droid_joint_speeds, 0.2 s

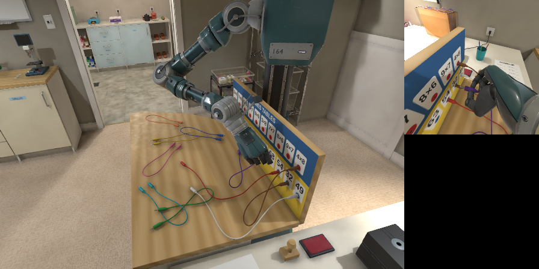R joints 10 54 -52 127 45 -42 36, 319 -19 176, -26 43 -87, 86 51 -1, 1, tips 19 35 106, 19 56 107, 6 45 62, -10 43 56, -22 42 51. Torso joints 857. Base. Camera 963 -49 689, -80 -24 -55, -26 96 -4

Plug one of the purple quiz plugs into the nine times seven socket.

[-0.11, -0.36, 0.02, 0.08, -0.54, -0.30, 0.37, 1.00, 0.001, 0.011, -0.006, 0.002, -0.011, -0.007, 0.000, 0.000, 0.000, 0.000, 0.000, 0.000, 0.000, 0.000, 0.000, 0.000, 0.000, 0.000, 0.00]
